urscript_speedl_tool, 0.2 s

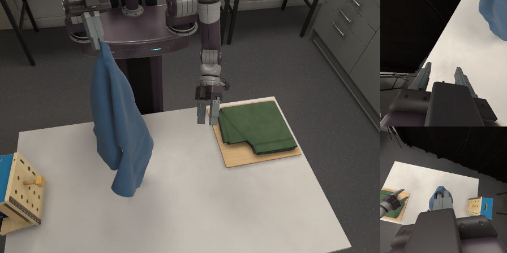R -193 477 588, 25 75 -62, -83 -16 -54, 3. L 101 833 643, -3 63 -77, -51 66 55, 60. Base. Camera 1139, 4 80 60, 100 -5 0

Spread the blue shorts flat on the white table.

speedl(in_tool([0.003, -0.008, 0.010, 0.03, 0.01, 0.54]), a=5) # right
rq_move(241) # right
speedl(in_tool([0.045, 0.092, -0.006, -0.11, 0.46, -0.40]), a=5) # left
rq_move(92) # left
set_base([0.000, 0.000, 0.00])
